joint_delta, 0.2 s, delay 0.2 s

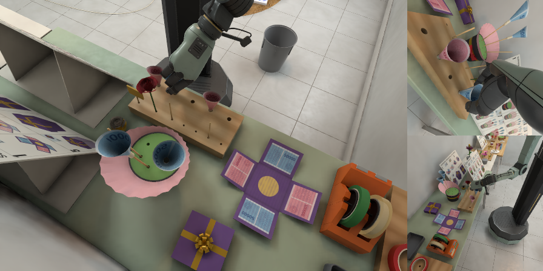R joints -29 1 96 -47 -86 31, 511 52 855, -14 -53 -84, 97 -25 0, 30, tips 20 22 149, 20 90 150, 8 52 90, -13 49 80. Torso joints 749. Camera 944 165 1369, -46 -2 -89, -11 99 4

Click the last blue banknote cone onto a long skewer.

R500500500500500500487t500510500i501490500m500500499r500500500
